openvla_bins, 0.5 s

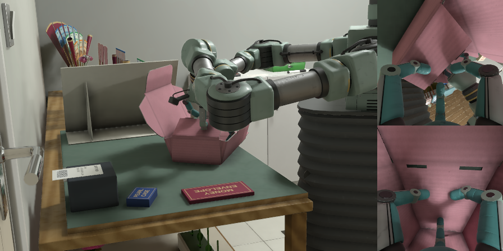R 75 70 1542, -10 99 13, 65 16 -74, 75, tips 0 -30 132, 25 14 130, -67 39 147. L 50 -18 1417, 10 72 69, -82 -34 47, 43, tips 0 30 133, 24 -14 132, -26 -15 133. Base. Camera 439, -4 -97 -23

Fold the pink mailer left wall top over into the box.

128 128 128 128 128 128 129 128 128 128 128 128 128 128 128 128 114 132 124 120 29 42 80 128 128 128 130 127 129 128 128 128 128 128 128
